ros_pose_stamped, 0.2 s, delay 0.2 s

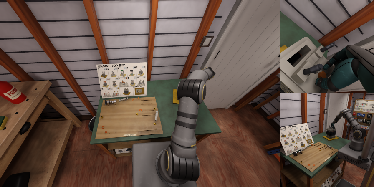R 567 -303 184, -2 -9 -100, 96 -29 1, 13, tips 12 21 105, 13 57 106, 5 37 55. Base. Camera 17 153 746, 65 -4 -76, -6 -100 0
pose: {position: {x: 0.5670, y: -0.3030, z: 0.1840}, orientation: {x: 0.802, y: 0.596, z: -0.033, w: 0.028}}
gripper: {position: 0.0132}
thumb: {thumb_x: 0.0123, thumb_y: 0.0212, thumb_z: 0.1047}
index: {index_x: 0.0129, index_y: 0.0569, index_z: 0.1057}
middle: {middle_x: 0.0055, middle_y: 0.0371, middle_z: 0.0549}
base: {forward: 0.0000, left: 0.0000, turn_left: 0.000}

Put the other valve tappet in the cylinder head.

pose: {position: {x: 0.5671, y: -0.3027, z: 0.1916}, orientation: {x: 0.802, y: 0.596, z: -0.033, w: 0.028}}
gripper: {position: 0.0144}
thumb: {thumb_x: 0.0125, thumb_y: 0.0204, thumb_z: 0.1047}
index: {index_x: 0.0129, index_y: 0.0579, index_z: 0.1057}
middle: {middle_x: 0.0055, middle_y: 0.0366, middle_z: 0.0604}
base: {forward: 0.0000, left: -0.0001, turn_left: 0.000}
